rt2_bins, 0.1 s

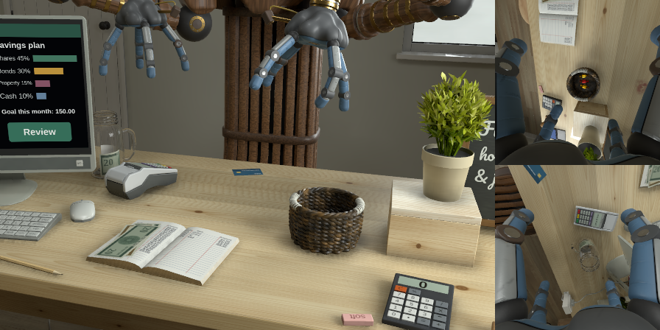R 541 -209 312, 2 4 -100, 55 -83 -2, 195, tips 0 -110 179, 109 0 179, 0 109 179, -109 0 179. L 770 259 310, 24 -15 -96, -69 -73 -6, 182, tips 0 141 158, 119 0 174, 0 -60 179, -119 0 174. Camera 1857 434 526, -92 -24 -32, -26 96 2

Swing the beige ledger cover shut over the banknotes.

0 128 128 128 128 128 128 0 128 128 128 128 128 128 128 128 128 128 128 128 141 118 123 124 123 132 17 128 128 128 128 128 128 128 128 128 128 128 128
